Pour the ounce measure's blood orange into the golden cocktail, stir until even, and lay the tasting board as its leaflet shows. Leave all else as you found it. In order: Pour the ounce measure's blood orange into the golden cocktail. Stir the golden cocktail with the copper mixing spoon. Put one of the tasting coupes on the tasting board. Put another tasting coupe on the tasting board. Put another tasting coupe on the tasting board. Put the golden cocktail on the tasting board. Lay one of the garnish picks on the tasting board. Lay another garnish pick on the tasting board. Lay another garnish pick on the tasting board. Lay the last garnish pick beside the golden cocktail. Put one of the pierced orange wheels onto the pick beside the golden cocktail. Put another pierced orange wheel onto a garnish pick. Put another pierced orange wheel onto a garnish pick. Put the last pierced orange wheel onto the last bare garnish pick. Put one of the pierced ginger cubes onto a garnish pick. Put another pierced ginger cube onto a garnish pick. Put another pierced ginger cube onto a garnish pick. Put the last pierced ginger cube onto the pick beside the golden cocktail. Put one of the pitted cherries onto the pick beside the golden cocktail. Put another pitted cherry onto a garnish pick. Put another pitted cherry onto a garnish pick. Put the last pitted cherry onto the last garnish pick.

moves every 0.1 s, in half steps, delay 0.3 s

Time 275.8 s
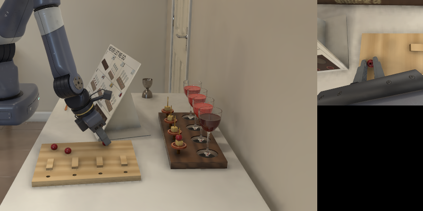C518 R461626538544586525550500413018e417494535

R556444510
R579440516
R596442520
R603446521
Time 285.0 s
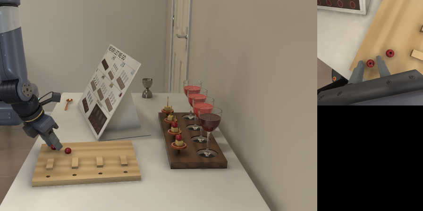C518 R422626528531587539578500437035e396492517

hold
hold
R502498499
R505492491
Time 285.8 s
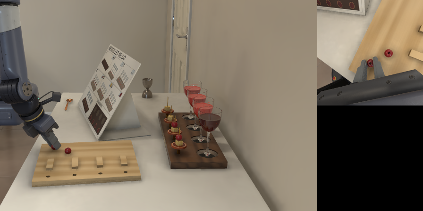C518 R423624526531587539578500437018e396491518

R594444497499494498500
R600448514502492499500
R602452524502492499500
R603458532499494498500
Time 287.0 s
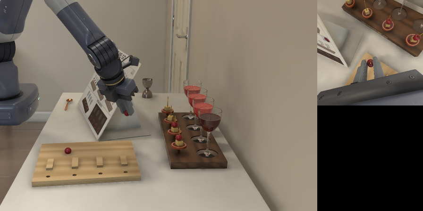C518 R483598538525587543586501449018e415488542

R585490578502494499500
R573500585502494499500
R557510585501494497500
R534518575499496498500
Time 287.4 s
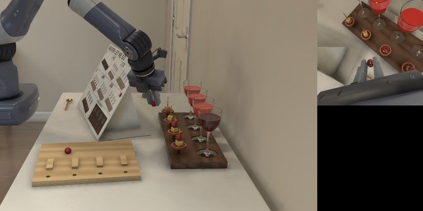C518 R503595554522587544589500454018e425494550

R514522563499496498500
R500520543
R492514524
R493506509
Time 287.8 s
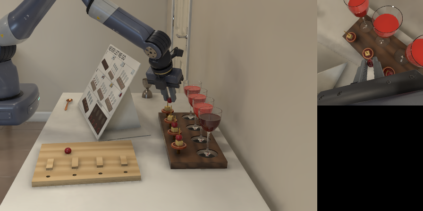C518 R512599570521587545591500458018e432499558

hold
hold
hold
hold
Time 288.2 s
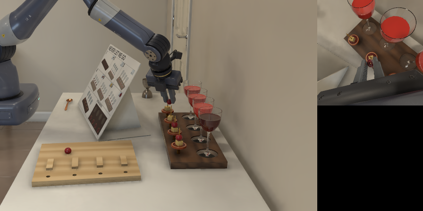C518 R512601573521587545591499458018e432500559

hold
R497498499
hold
hold
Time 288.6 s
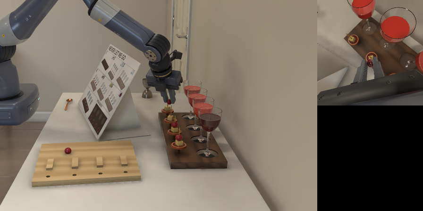C518 R512601573521587545591499458018e432500559

R503500512
R507502523
R507502523
R503502514
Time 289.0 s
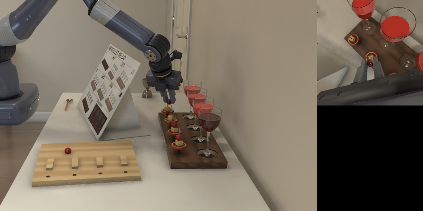C518 R512601574521587545591499458018e433500559

R500504506
R500506500
R499510498
R497512499
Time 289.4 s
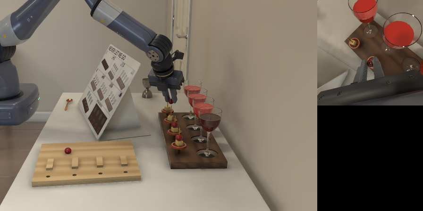C518 R513602578521587545591500458018e434501561

R497508499
hold
hold
hold
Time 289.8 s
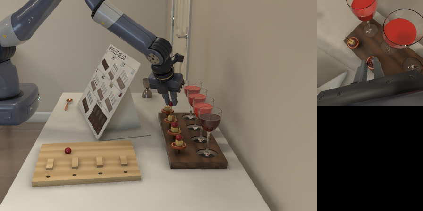C518 R513604578521587545591499458018e435502561

R498508501
R498520501
R498530501
R497534499
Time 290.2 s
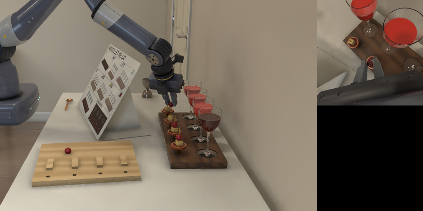C518 R513605578521587545591499458018e435502561

R497530499
R497522499
hold
R497502499
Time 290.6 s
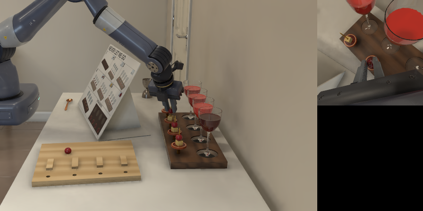C518 R513612578521587545591500458018e438506561

hold
hold
R498498501
hold
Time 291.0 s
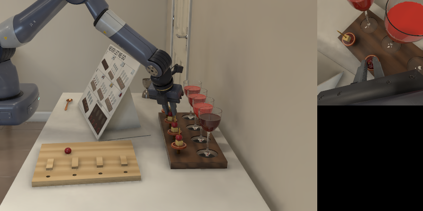C518 R513613578521587545591499458018e438507560

hold
hold
R497500499500500500518
R499500498
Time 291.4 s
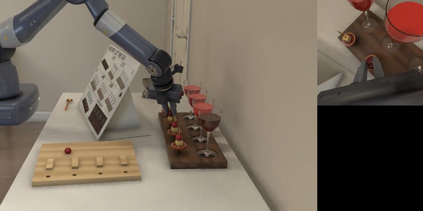C518 R513613578521587545591499458018e438507561

R500490494
R499476487500496500500
R486464475500486500500
R469460465500476500500
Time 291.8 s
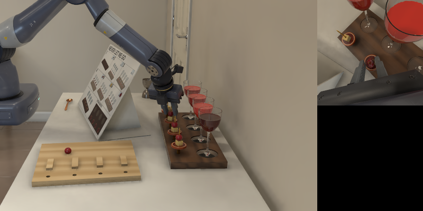C518 R513613577521587545591500458035e438507560

R457460461500464500500
R452466461500454500500
R453472463500446500500
R455478468501444502500
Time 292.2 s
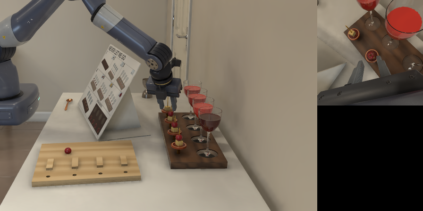C518 R508605571513587548597499474036e435503556

R456482470501444502500
R456484470500444500500
R456484470500444500500
R456486470498444501500
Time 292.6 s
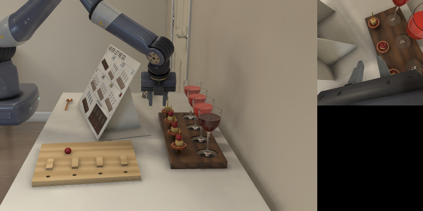C518 R498600563493587550599500515036e434504553

R456488470498444501500
R455488468500444500500
R455488468500444500500
R454488466500444500500
